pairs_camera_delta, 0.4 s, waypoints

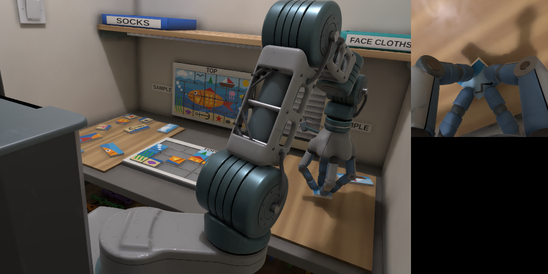R 309 128 792, -6 93 37, 97 14 -19, 28, tips 0 -23 155, 22 0 155, 0 23 155, -25 0 155. Base. Camera 455, 6 -93 -37

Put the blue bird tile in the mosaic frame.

position x=-118 y=-40 z=+81 rotation rx=+1.3 ry=-22.7 rz=-8.7 grip=-15 thumb thumb_x=+0 thumb_y=+11 thumb_z=-5 index index_x=-17 index_y=+0 index_z=-8 middle middle_x=+0 middle_y=-18 middle_z=-9 ring ring_x=+16 ring_y=+0 ring_z=-8 | base forward=+0 left=+0 turn_left=+0.0
